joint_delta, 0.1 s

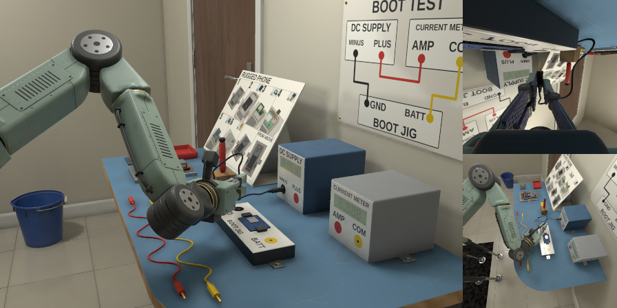R joints -40 118 118 131 -37 -112 43, 745 77 89, 71 69 -14, -70 71 0, 11. Torso joints 574. Base. Camera 416 -742 408, 35 90 -27, 93 -37 -1

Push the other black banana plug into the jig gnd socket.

R500498502501502499498489 B500500500
